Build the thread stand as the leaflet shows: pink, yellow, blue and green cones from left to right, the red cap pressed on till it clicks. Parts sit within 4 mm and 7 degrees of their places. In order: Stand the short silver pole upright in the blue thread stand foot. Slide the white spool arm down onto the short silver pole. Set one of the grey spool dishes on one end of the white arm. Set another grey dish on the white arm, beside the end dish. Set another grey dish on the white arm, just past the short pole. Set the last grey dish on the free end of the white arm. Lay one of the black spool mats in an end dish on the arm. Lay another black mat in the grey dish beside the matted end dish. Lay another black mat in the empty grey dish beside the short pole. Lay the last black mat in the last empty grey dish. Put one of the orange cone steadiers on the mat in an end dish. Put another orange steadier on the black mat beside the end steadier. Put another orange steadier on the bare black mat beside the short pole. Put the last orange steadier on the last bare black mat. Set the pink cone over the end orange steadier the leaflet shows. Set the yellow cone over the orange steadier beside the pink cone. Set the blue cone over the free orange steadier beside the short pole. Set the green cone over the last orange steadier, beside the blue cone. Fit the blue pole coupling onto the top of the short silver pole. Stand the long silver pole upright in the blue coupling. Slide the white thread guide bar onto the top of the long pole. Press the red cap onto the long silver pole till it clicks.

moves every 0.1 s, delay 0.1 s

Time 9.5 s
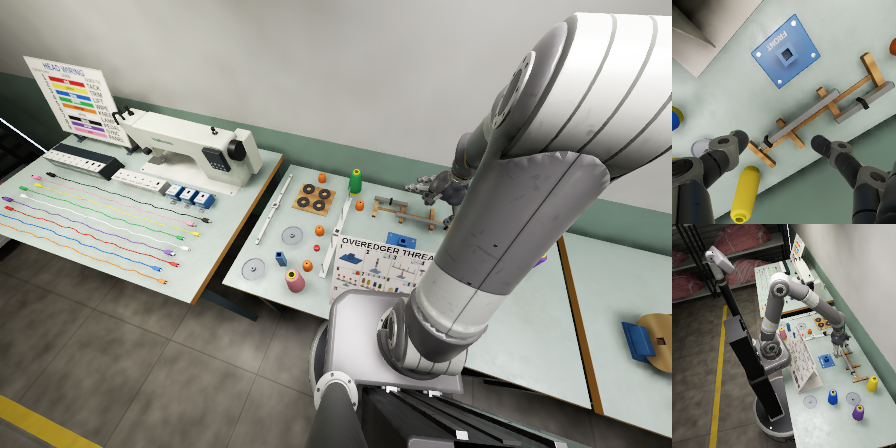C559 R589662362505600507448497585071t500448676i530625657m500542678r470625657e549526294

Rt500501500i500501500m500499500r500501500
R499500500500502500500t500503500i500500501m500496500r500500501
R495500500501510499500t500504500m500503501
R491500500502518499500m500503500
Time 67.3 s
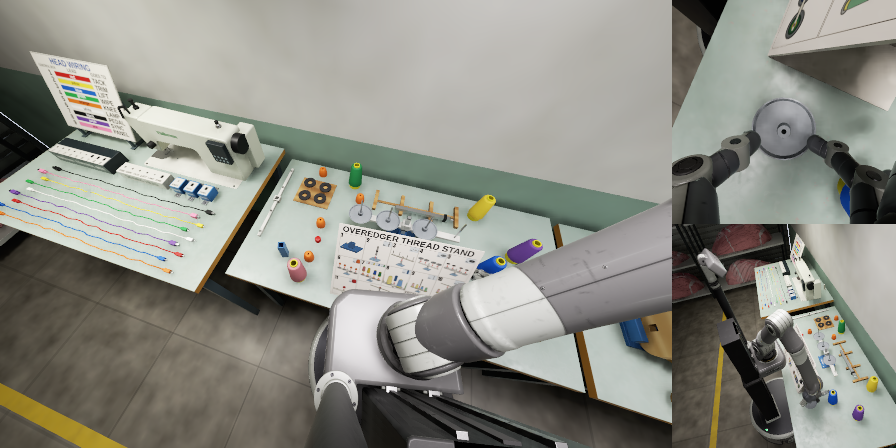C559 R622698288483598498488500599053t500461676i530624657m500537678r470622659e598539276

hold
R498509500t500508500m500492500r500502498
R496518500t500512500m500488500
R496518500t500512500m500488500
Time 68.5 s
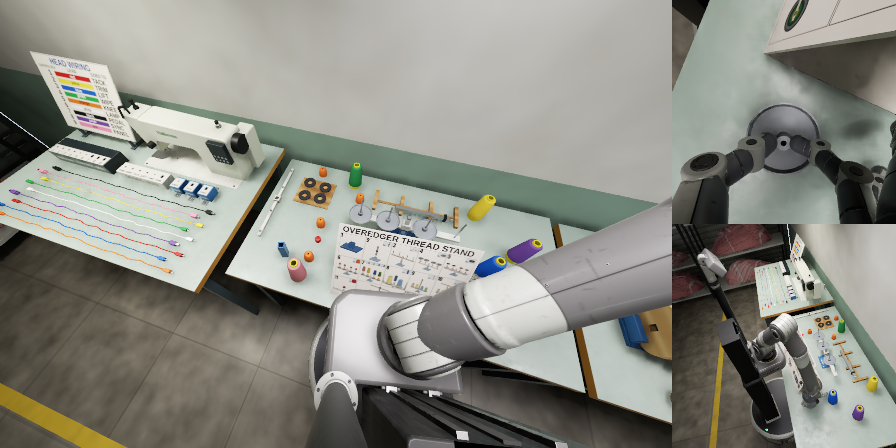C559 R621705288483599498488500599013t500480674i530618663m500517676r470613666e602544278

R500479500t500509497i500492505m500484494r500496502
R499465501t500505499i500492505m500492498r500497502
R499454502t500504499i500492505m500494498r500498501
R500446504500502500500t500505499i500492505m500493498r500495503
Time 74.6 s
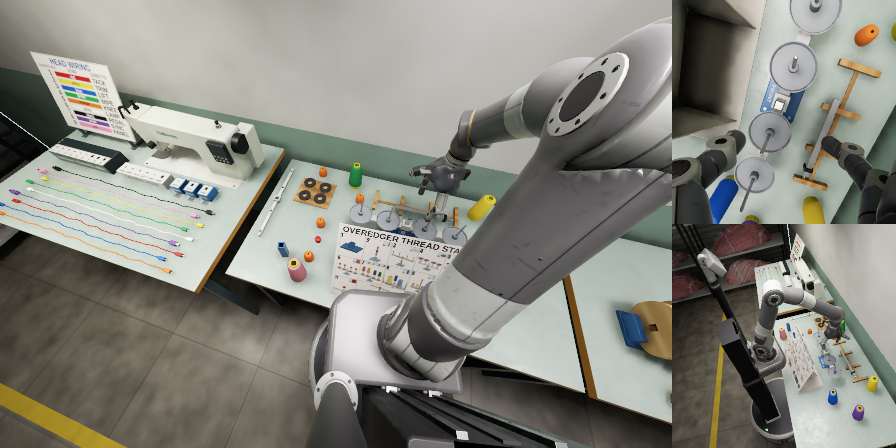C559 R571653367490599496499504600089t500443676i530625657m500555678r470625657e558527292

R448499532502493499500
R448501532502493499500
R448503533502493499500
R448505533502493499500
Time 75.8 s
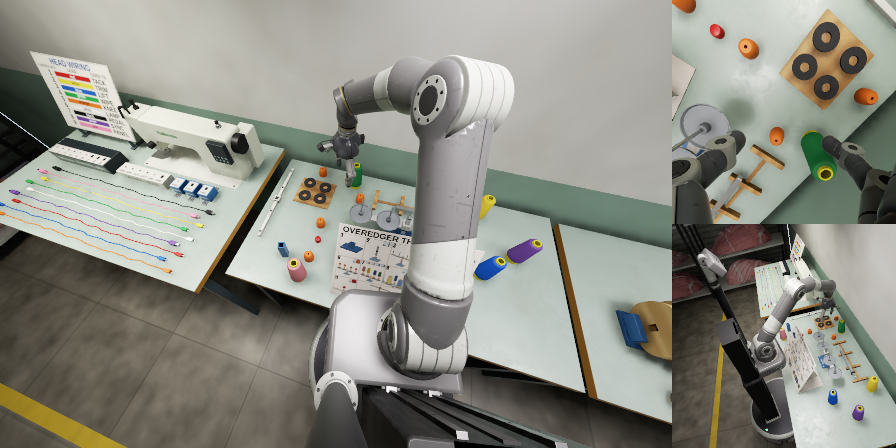C559 R503663411497600499468500595089t500443676i530624657m500555678r470625657e539552332

R456527532503493499500
R457531531503493499500
R459535529502493499500
R461538526502495500500
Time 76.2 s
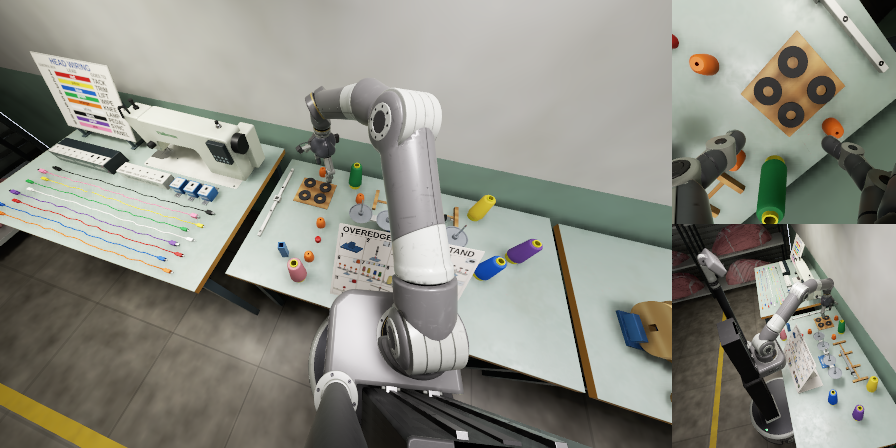C559 R486674423499600501459499591089t500443676i530624657m500555678r470625657e528566342

R468541522
R476540517502499500500
R486533511
R495523506
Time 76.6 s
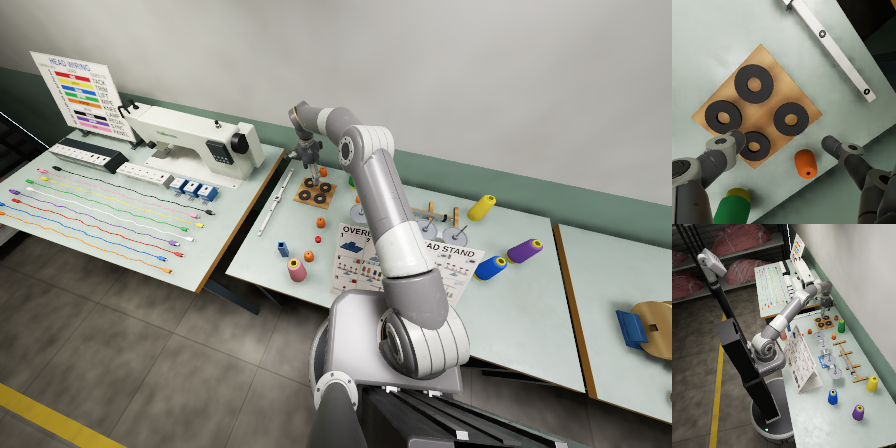C559 R470693433500600501455499589089t500443676i530624657m500555678r470625657e514592350

R500511503
R501503501501500501500
hold
hold
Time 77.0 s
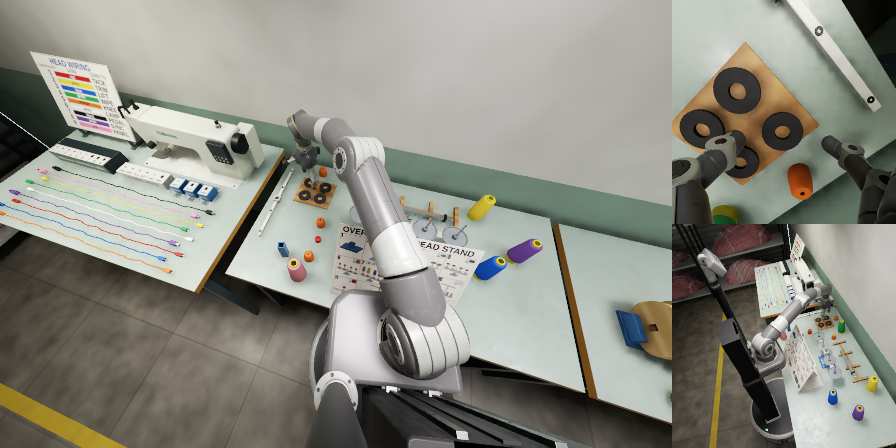C559 R470698434499600502455497589089t500443676i530624657m500555678r470625657e514594351

hold
hold
hold
hold
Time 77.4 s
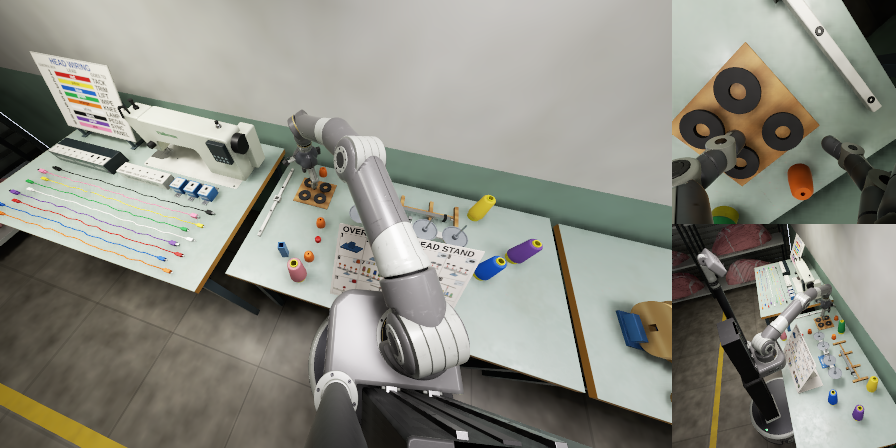C559 R470698434499600503455497589089t500443676i530624657m500555678r470625657e514593351

hold
hold
hold
hold
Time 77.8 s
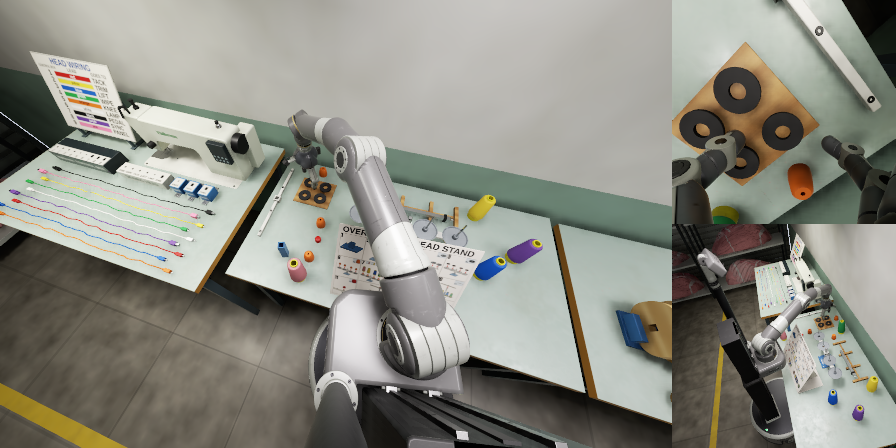C559 R470698434499600503455497589089t500443676i530624657m500555678r470625657e514593351

R501509500t500507500m500493500
R501517500t500512500m500488500
R500517500t500512500m500488500
R500511501t500512500m500488500
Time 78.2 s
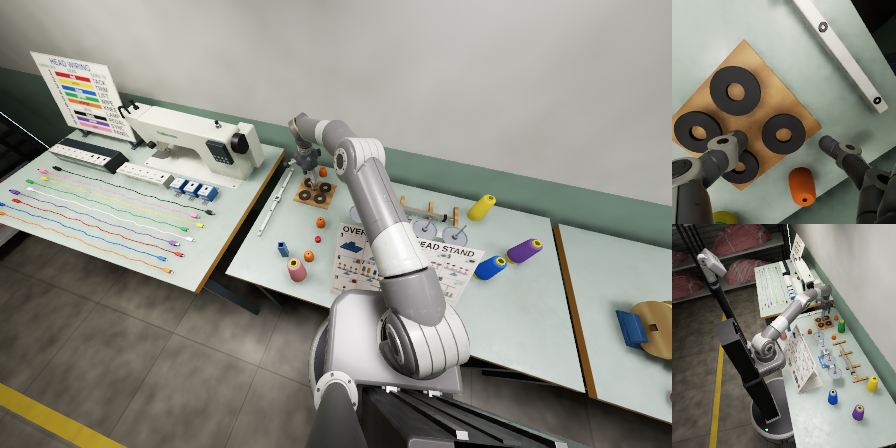C559 R470701434499600503455497589078t500448676i530624657m500549678r470625657e514596351

R500505500t500507500m500494500
Rt500503500i500498502m500495500r500498502
Rt500503500i500501500r500499500
Rt500505500m500496500
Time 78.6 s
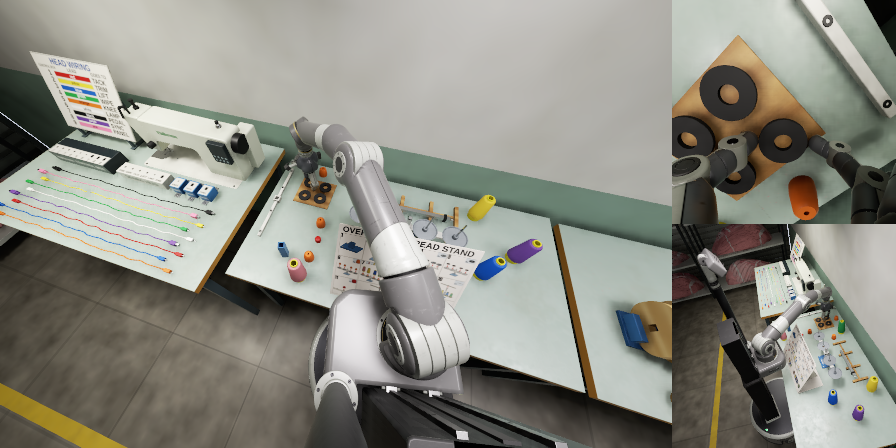C559 R470704434499600503455497589058t500458676i530624658m500539678r470625657e514598352

Rt500501500m500499500
Rt500504499i500498502m500494499r500502498
Rt500506499i500495504m500489498r500499500
R501498500t500508498i500491507m500488497r500496503
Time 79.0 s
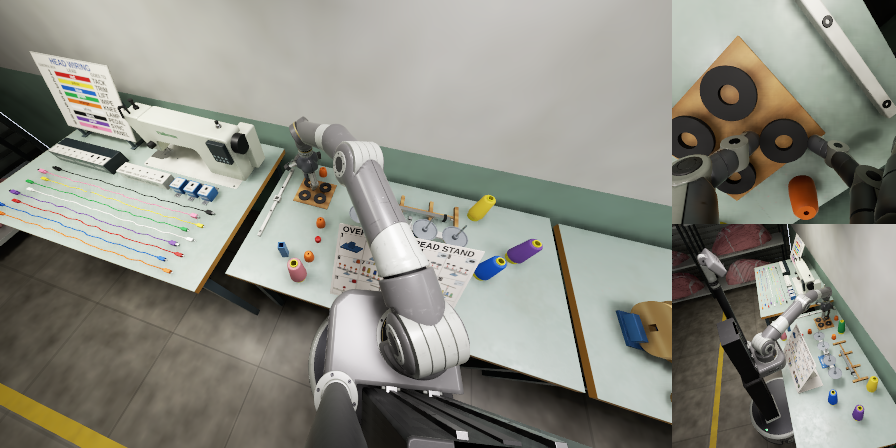C559 R470704434499600503455497589053t500460676i530623658m500537678r470619662e514598352

R501490499i500492507m500489498r500494505
R502479498t500509499i500492506m500488498r500496503
R508467491t500508499i500492506r500497502
R516459483500499500500i500492505r500497502e521452491
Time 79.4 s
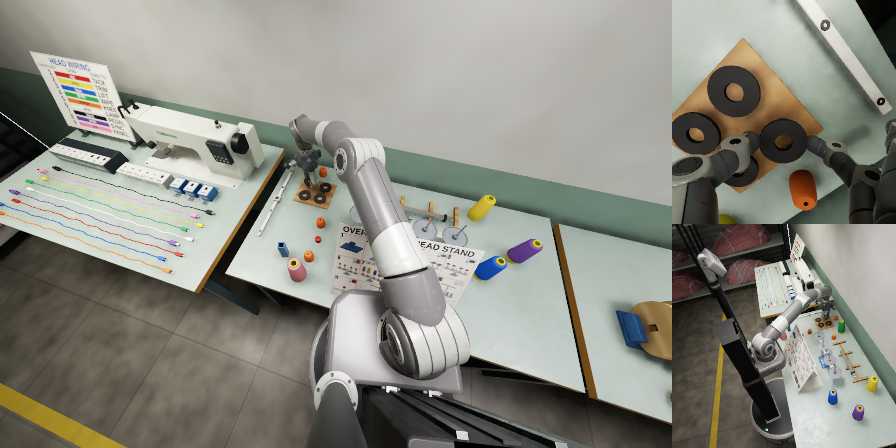C559 R471698433499600503455497589051t500461676i530613666m500535678r470611668e516589350

R523456475i500492505r500497502
R529458470499498500500
R531460466i500494504r500498501
R533461465499499500500
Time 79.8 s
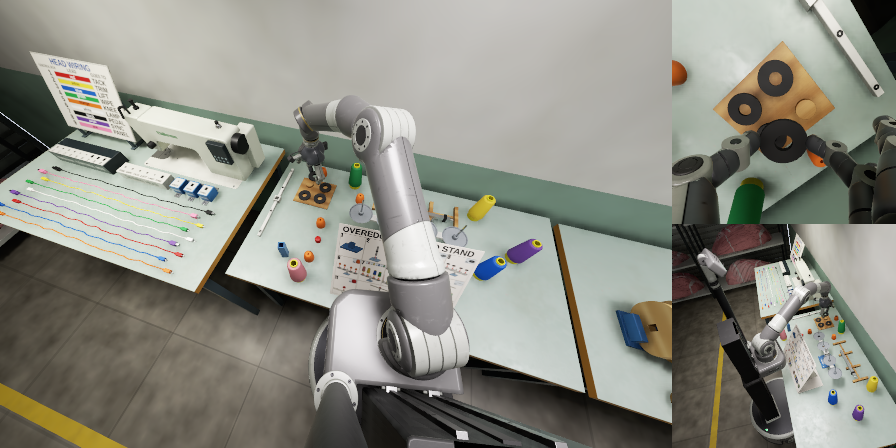C559 R481680422499600503453496588051t500461676i530605672m500535678r470608670e528564341

R534463465499498500500r500498501
R535465464i500500499r500496502
R535467463499498499500
R536468463i500500499r500496502
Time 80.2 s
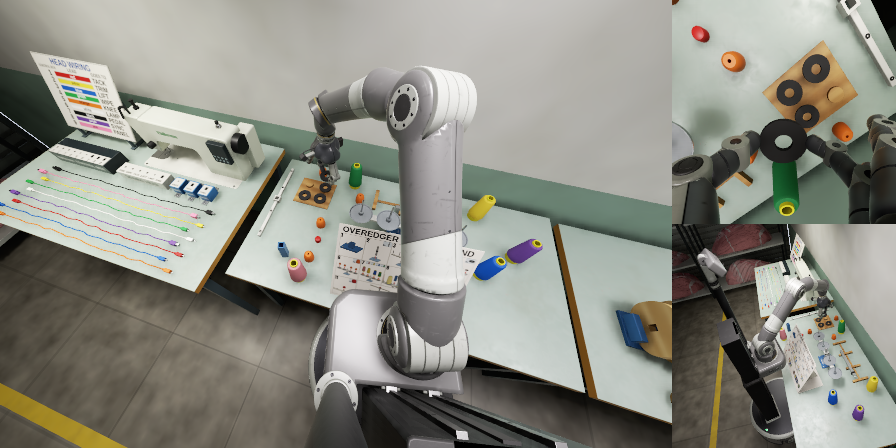C559 R496664406498600504451496587051t500461676i530601674m500535678r470604672e539544325

R537470462498499500500i500496502r500496502
R538473461498498500500i500494503r500496502
R539479460
R538486460i500496501r500497501
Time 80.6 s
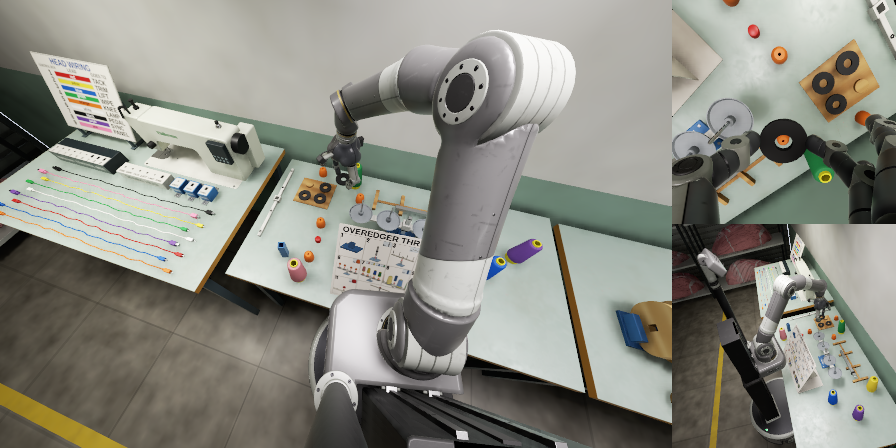C559 R512651389498600504448496586051t500461676i530597675m500535678r470600674e546531305

R532498465498499500500
R525509473r500497501
R515516485
R507517494
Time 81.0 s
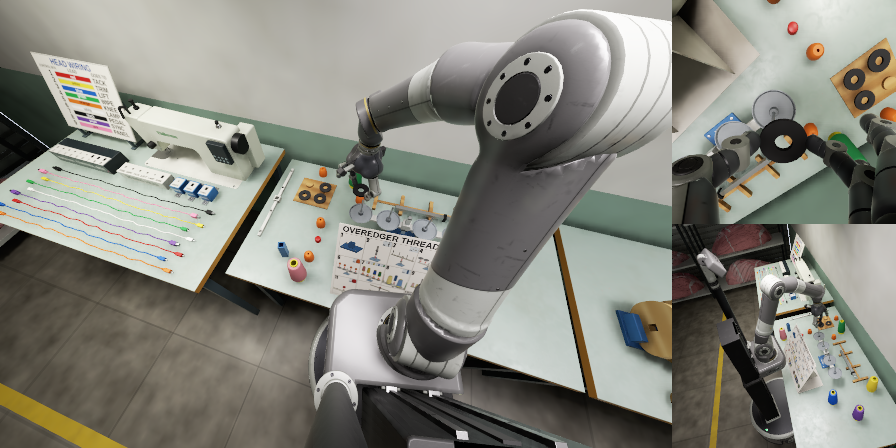C559 R524651376498600503447496585051t500461676i530594676m500535678r470597675e547526295

R502511498
R500504499
hold
hold
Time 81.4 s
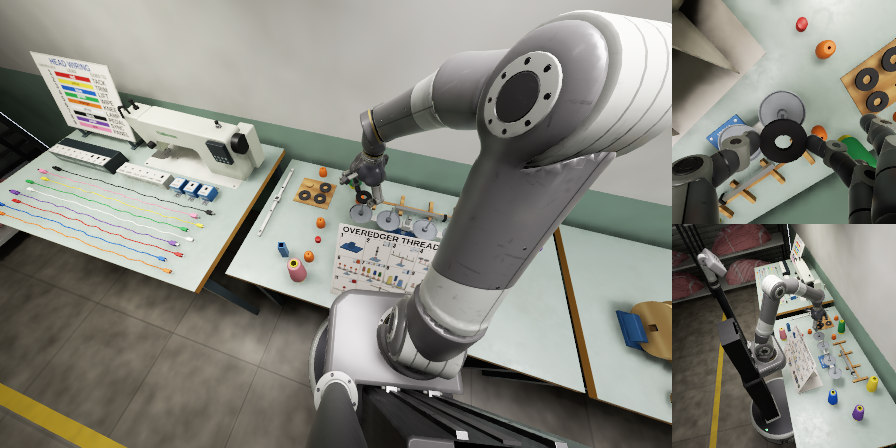C559 R525656374498600502447497585051t500461676i530594676m500535678r470596676e548527297

R500508501501500499500
R499516501
R499522500501500499500
R500524500
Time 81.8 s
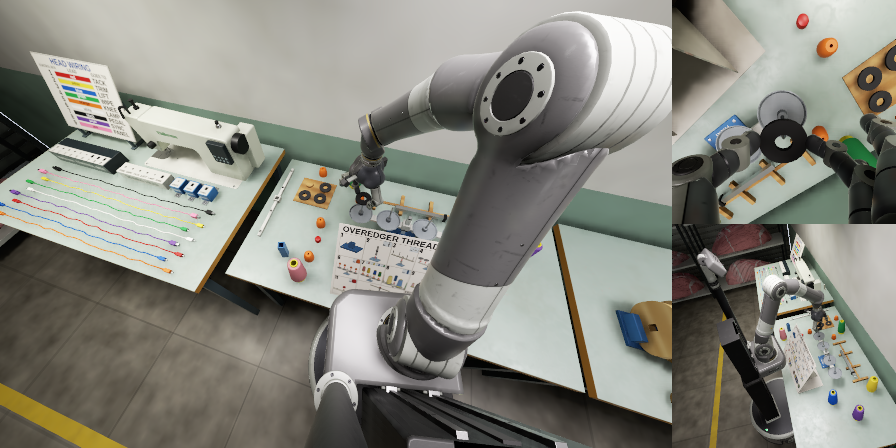C559 R525661374499600503447497585051t500461676i530594676m500535678r470596676e548529300

R500527500
R500528500
R500527500
R501523500
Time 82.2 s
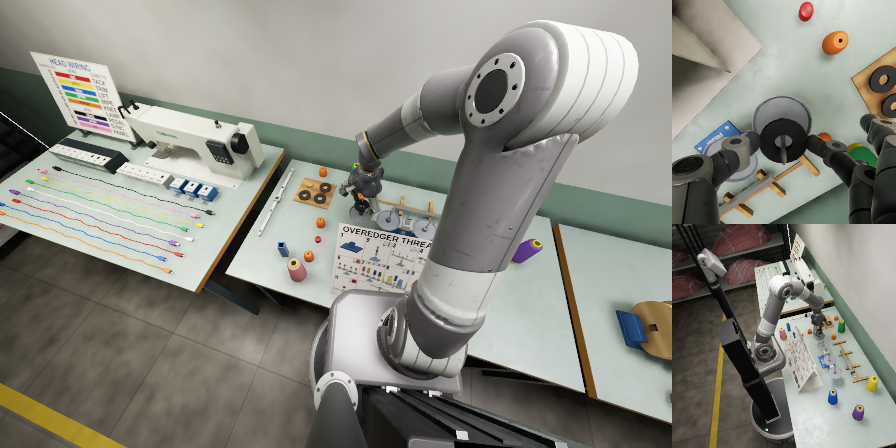C559 R525671374500600503448497585051t500461676i530594676m500535678r470596676e548532307

R501517499
R500511499
R500505500
hold
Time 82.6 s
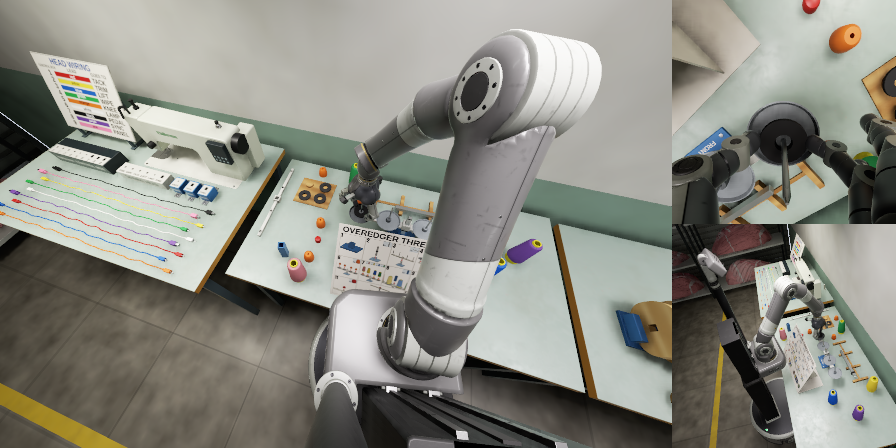C559 R525679374500600503447497585051t500461676i530594676m500535678r470596676e548535312

R500500500
hold
hold
hold
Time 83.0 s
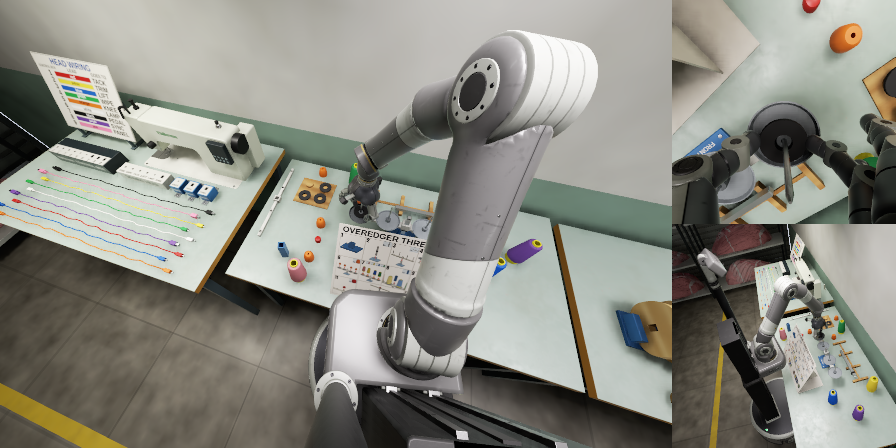C559 R525680374500600504447497585051t500461676i530594676m500535678r470596676e548535312

Rr500499501
R500499500t500503500m500494499r500499500
Rt500499500m500501500r500500499
R500499500t500498500m500502500r500501500
R500497500t500497500m500503500r500501500
R500489500t500496500m500503500
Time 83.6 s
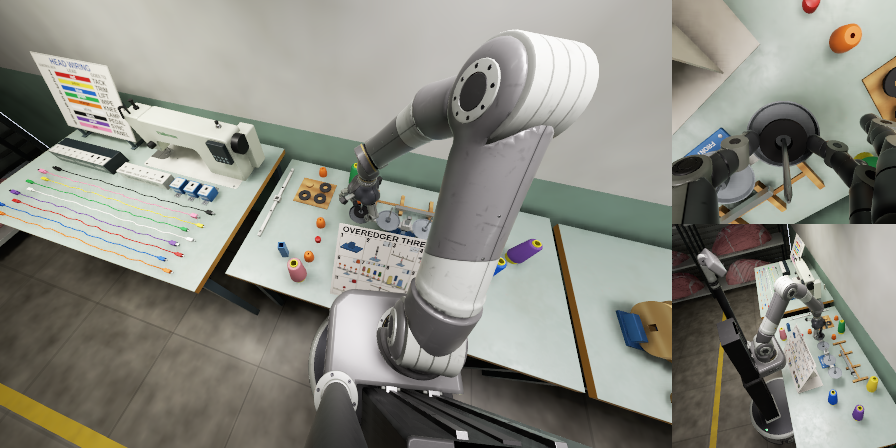C559 R525679374500600504447497585055t500459676i530594676m500538678r470596676e548535312

R497481501t500492500i500510495m500509500r500509495
R487478503t500484500i500516491m500516500r500517490
R474479506i500521488r500519488e494497495
R461485513t500491500i500516490m500509500r500518488
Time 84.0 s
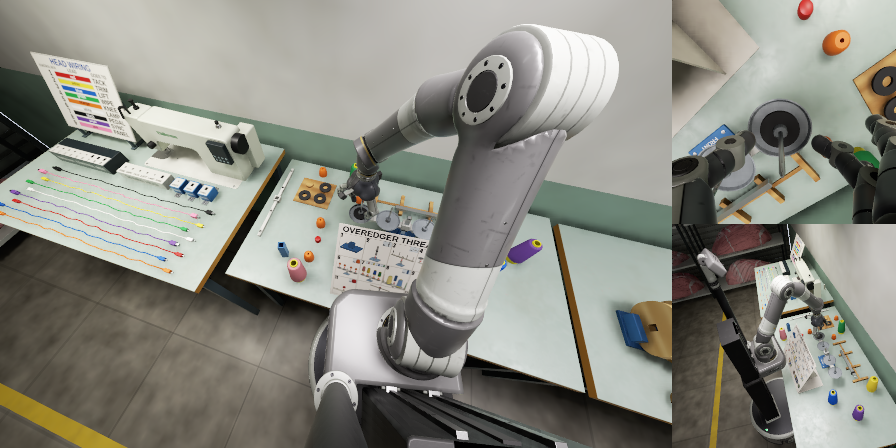C559 R521671375500600504447496585077t500449676i530605670m500549678r470608669e546532308

R453492521499501500500i500511493
R449501527499502500500i500509493r500508494
R450507530500502500500
R453511532500502501500i500504496r500502498
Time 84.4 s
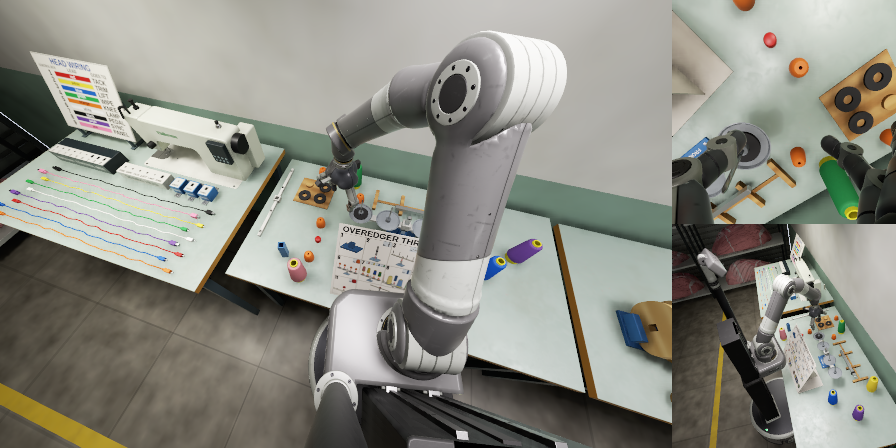C559 R504668383500600503449498586088t500443676i530620661m500554678r470623659e541536315

R455514534501502501500
R457519535501502501500r500502498
R458522534501502501500r500503497
R461526534
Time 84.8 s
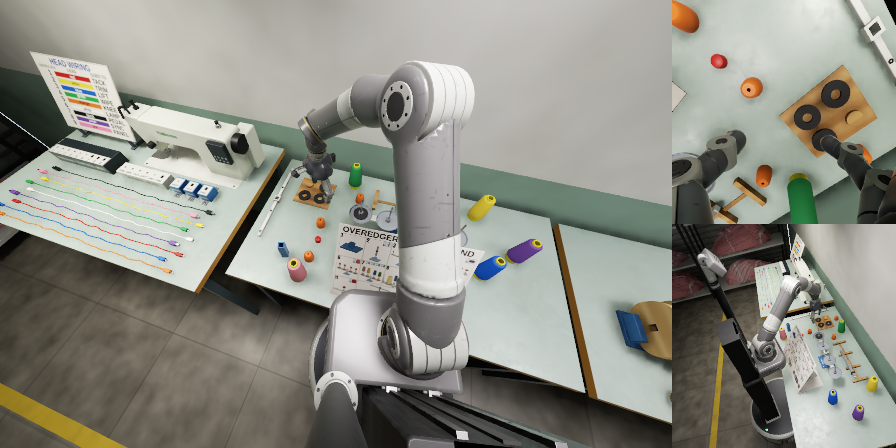C559 R481676400500600502452498588088t500443676i530624657m500555678r470622659e527554333

R464531533501501501500
R470535527501502501500
R479536520
R488529511
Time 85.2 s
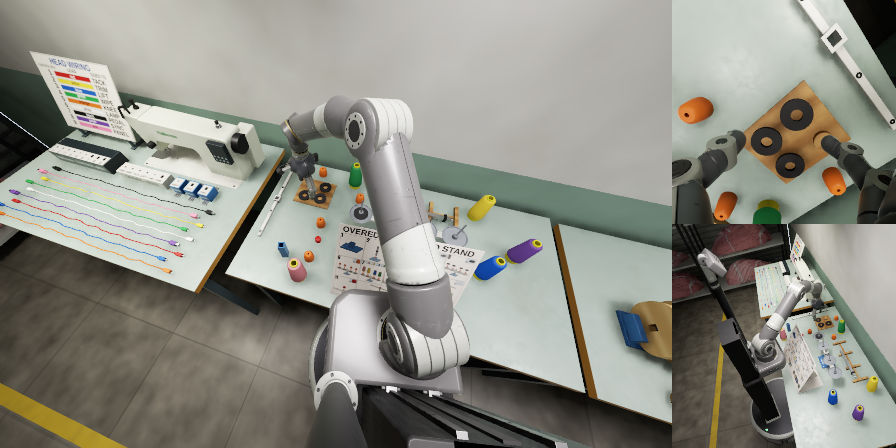C559 R467690413499600502455498589088t500443676i530624657m500555678r470622659e516573343

R496521504
R500511501
R501503501
hold
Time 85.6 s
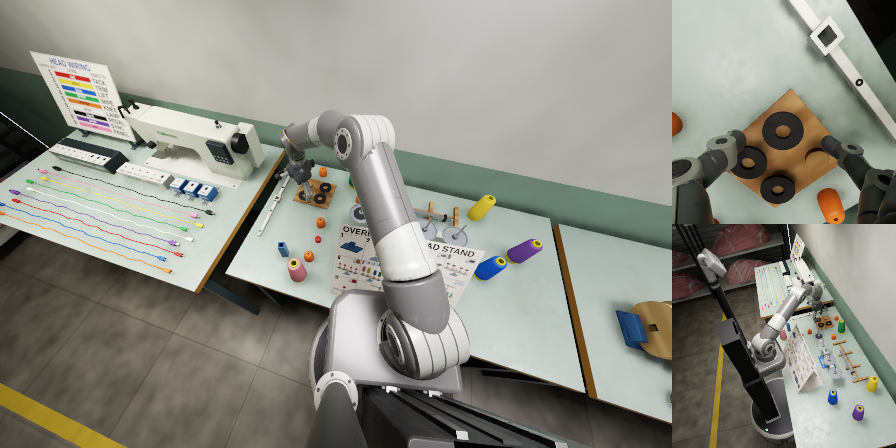C559 R464698415499600502454497589088t500443676i530624657m500555678r470622659e515577345

R501500500
hold
hold
hold
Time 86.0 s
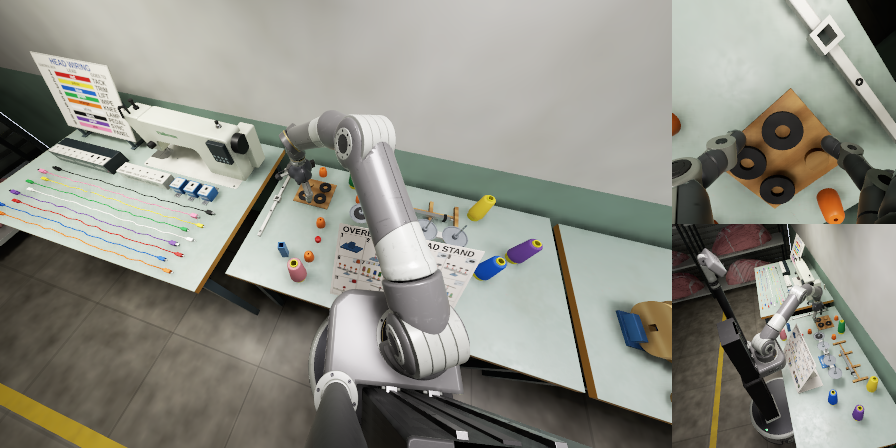C559 R465698415499600503454497589088t500443676i530624657m500555678r470622659e515577345

R500509500t500508500m500492500r500503498
R500517500t500512500m500488500
R500517499m500488500
R500510500t500511500m500488500
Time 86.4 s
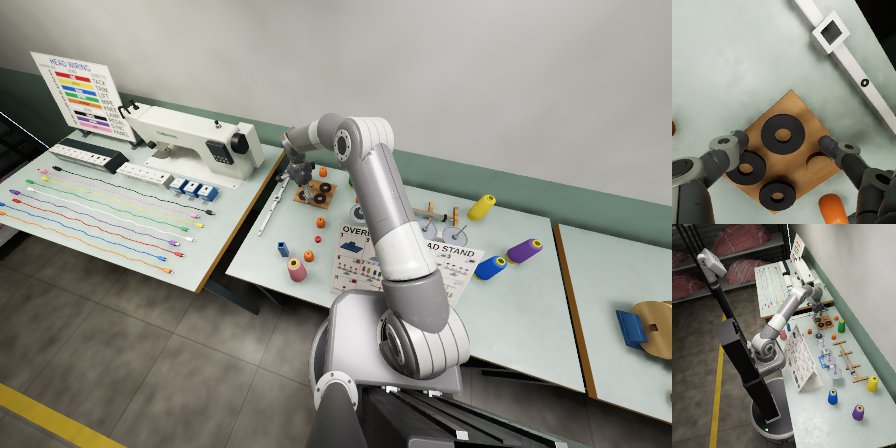C559 R465702415499600503454497589072t500451676i530624657m500546678r470624658e514580346

R500505500t500501500m500498500
Rt500504499i500498502m500494499r500498502
Rt500504500i500501500m500496500r500501500
Rt500505500m500495500
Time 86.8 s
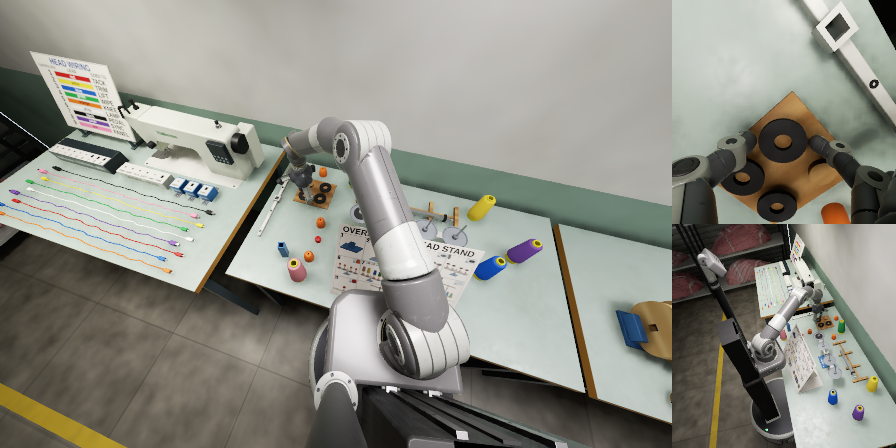C559 R465704415499600503454497589059t500456676i530624657m500539678r470624658e514581346

Rt500505500
Rt500502500i500499501m500497500r500499500
Rt500504499i500497502m500492498r500498502
R500498500t500507499i500493506m500488497r500495504
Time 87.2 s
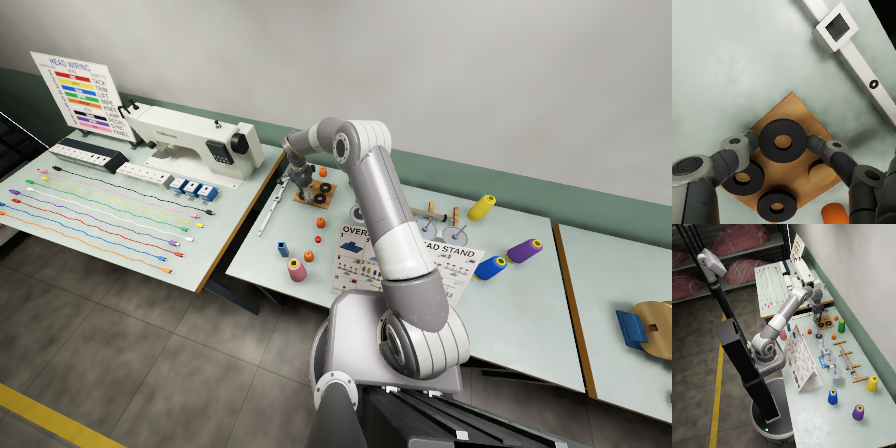C559 R465704415499600503454497589053t500460676i530625657m500536678r470623658e514581346

R501489499i500493506m500488497r500493506
R503477498t500509498i500492506m500488497r500491507
R510464493i500492506r500492506e514473491
R519457486i500492506r500493505
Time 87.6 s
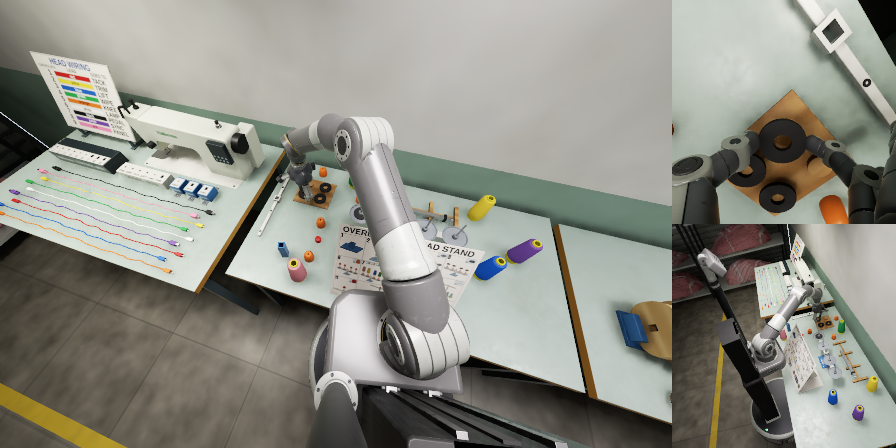C559 R465697414499600503454497589050t500461676i530615664m500534678r470614666e517573344

R529454481499501500500i500492505r500494504
R536455477499502500500i500492505r500495503
R540458474499503500500i500492505r500496502
R543461473499504499500i500492505r500496502
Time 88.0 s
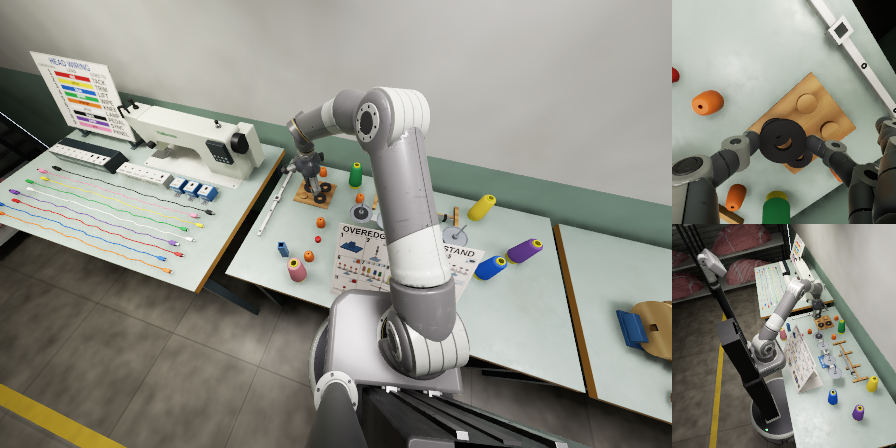C559 R479678405498600504456496590050t500461676i530606671m500534678r470607671e529553332

R545465473499505499500i500494503r500495502
R547468472499505499500i500497501r500495503
R549470472498505500500i500498501r500494503
R550472472498506500500i500497501r500495502
